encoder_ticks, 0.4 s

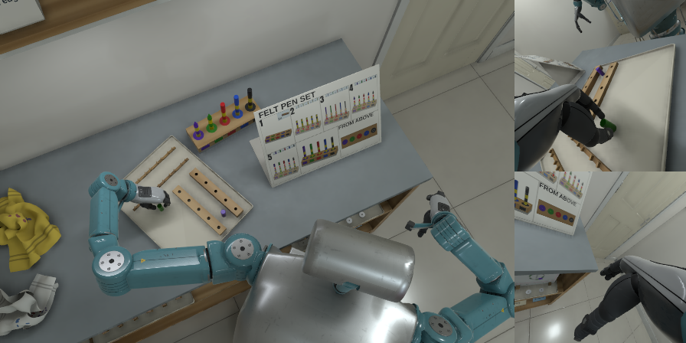R joints 67 43 -39 140 49 -114 64, 463 -193 137, 0 1 -100, 100 0 0, 96, tips 15 -12 123, 21 106 124, 4 106 125. L joints 92 127 -101 92 138 -75 -105, 199 576 39, 2 -4 -100, -57 82 -5, 12, tips 15 -28 124, 16 -66 125, 6 -44 74. Torso joints 179. Base. Camera -74 121 1384, 35 15 -93, 40 -92 0
2814,2539,1608,3639,2602,753,2772,96,15,-12,123,21,106,124,4,106,125,3093,3489,904,3095,3623,1189,855,12,15,-28,124,16,-66,125,6,-44,74,179,0,0,2048

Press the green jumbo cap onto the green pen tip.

2814,2539,1608,3639,2602,753,2772,96,15,-12,123,21,106,124,4,106,125,3094,3488,901,3095,3622,1192,854,7,15,-32,124,16,-62,125,6,-43,74,179,0,0,2048
